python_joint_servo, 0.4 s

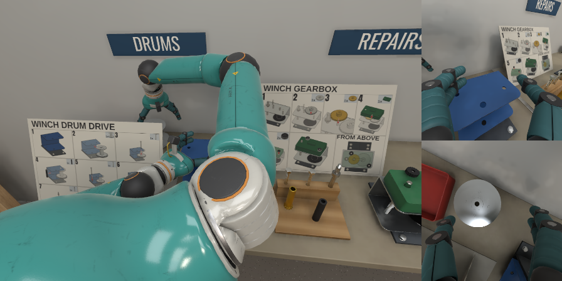R joints 100 50 -87 77 -95 66 -44, 637 -164 127, 31 3 -95, 8 -100 0, 126, tips 0 -75 146, 12 74 147, -12 74 147. L joints 63 7 -69 112 -12 -59 149, 368 -269 193, 58 -79 -18, -81 -59 -1, 91, tips 0 55 146, 12 -54 147, -12 -54 147. Torso joints 463. Base. Camera -128 -165 648, 73 -19 -66, -29 -95 -6
right.servo_j([1.742, 0.874, -1.512, 1.346, -1.651, 1.146, -0.764])
right.gripper.move(0.126)
right.move_thumb(0.000, -0.075, 0.146)
right.move_index(0.012, 0.074, 0.147)
right.move_middle(-0.012, 0.074, 0.147)
left.servo_j([1.097, 0.125, -1.210, 1.955, -0.214, -1.027, 2.594])
left.gripper.move(0.091)
left.move_thumb(0.000, 0.055, 0.146)
left.move_index(0.012, -0.054, 0.147)
left.move_middle(-0.012, -0.054, 0.147)
torso.move(0.463)
base.move(0.000, 0.000, 0.000)

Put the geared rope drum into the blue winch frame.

right.servo_j([1.744, 0.766, -1.517, 1.254, -1.681, 1.134, -0.738])
left.gripper.move(0.092)
